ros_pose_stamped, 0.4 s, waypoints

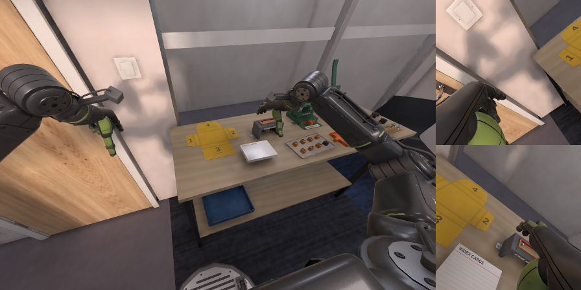R 522 -359 983, 1 0 -100, 100 0 1, 96, tips 15 -37 106, 21 130 107, 4 130 108, -13 131 105, -30 123 86. L 521 186 1036, 0 0 -100, -100 0 0, 72, tips 15 12 123, 15 -106 124, 6 -44 74, -10 -40 66, -21 -39 59. Base. Camera 102 -24 1332, 70 -20 -68, -27 -96 0
right_pose: {position: {x: 0.5218, y: -0.3592, z: 0.9831}, orientation: {x: 0.706, y: 0.708, z: 0.002, w: 0.002}}
right_gripper: {position: 0.0960}
right_thumb: {thumb_x: 0.0152, thumb_y: -0.0367, thumb_z: 0.1060}
right_index: {index_x: 0.0211, index_y: 0.1297, index_z: 0.1071}
right_middle: {middle_x: 0.0038, middle_y: 0.1304, middle_z: 0.1082}
right_ring: {ring_x: -0.0127, ring_y: 0.1305, ring_z: 0.1046}
right_little: {little_x: -0.0301, little_y: 0.1228, little_z: 0.0861}
left_pose: {position: {x: 0.5209, y: 0.1862, z: 1.0362}, orientation: {x: 0.707, y: -0.707, z: -0.002, w: 0.001}}
left_gripper: {position: 0.0719}
left_thumb: {thumb_x: 0.0151, thumb_y: 0.0123, thumb_z: 0.1230}
left_index: {index_x: 0.0155, index_y: -0.1055, index_z: 0.1238}
left_middle: {middle_x: 0.0061, middle_y: -0.0437, middle_z: 0.0744}
left_ring: {ring_x: -0.0099, ring_y: -0.0398, ring_z: 0.0659}
left_little: {little_x: -0.0214, little_y: -0.0393, little_z: 0.0595}
base: {forward: 0.0000, left: 0.0000, turn_left: 0.000}

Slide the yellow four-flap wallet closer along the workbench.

right_pose: {position: {x: 0.5213, y: -0.3594, z: 0.9029}, orientation: {x: 0.707, y: 0.708, z: 0.003, w: 0.002}}
right_thumb: {thumb_x: 0.0151, thumb_y: -0.0368, thumb_z: 0.1066}
right_index: {index_x: 0.0210, index_y: 0.1295, index_z: 0.1073}
right_middle: {middle_x: 0.0039, middle_y: 0.1299, middle_z: 0.1089}
right_little: {little_x: -0.0304, little_y: 0.1244, little_z: 0.0840}
left_pose: {position: {x: 0.5207, y: 0.1864, z: 0.9556}, orientation: {x: 0.708, y: -0.707, z: 0.000, w: 0.001}}
left_gripper: {position: 0.0714}
left_thumb: {thumb_x: 0.0150, thumb_y: 0.0120, thumb_z: 0.1231}
left_index: {index_x: 0.0157, index_y: -0.1056, index_z: 0.1242}
left_middle: {middle_x: 0.0061, middle_y: -0.0437, middle_z: 0.0743}
left_ring: {ring_x: -0.0100, ring_y: -0.0400, ring_z: 0.0658}
left_little: {little_x: -0.0212, little_y: -0.0392, little_z: 0.0593}
base: {forward: 0.0001, left: 0.0000, turn_left: 0.000}
